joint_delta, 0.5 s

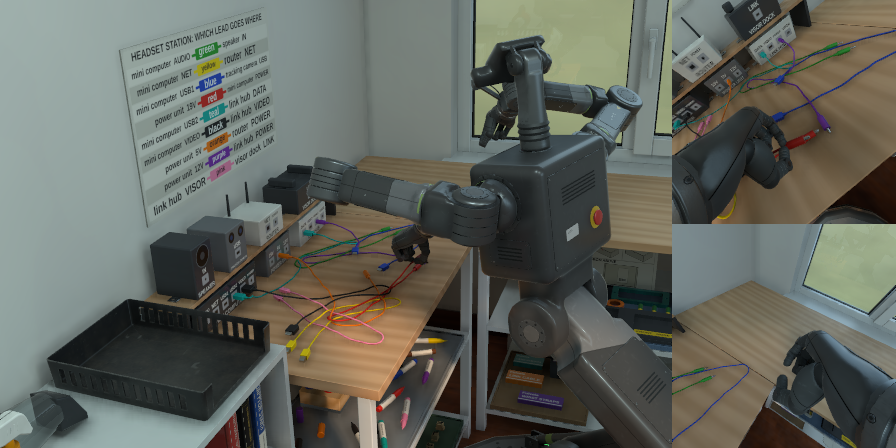R joints 135 81 -98 141 -108 102 -61, 398 -337 268, 35 21 -91, 52 -86 0, 6, tips 17 32 107, 18 62 108, 7 43 74, -10 40 66, -21 39 60. L joints 105 12 -116 126 -136 83 -44, 388 -18 34, 2 -17 -99, -99 -13 1, 0, tips 17 -39 107, 19 -53 108, 7 -46 61, -10 -42 55, -22 -43 50. Torso joints 191. Base. Camera -742 1426 907, 64 -66 -38, -73 -68 -6

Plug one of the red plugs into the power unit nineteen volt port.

R500500500500500500500501t500499500i500500500m500500500r500500500l500500500 L516562549459594540557500t502488492i503512493m500501503r500500502l501501502
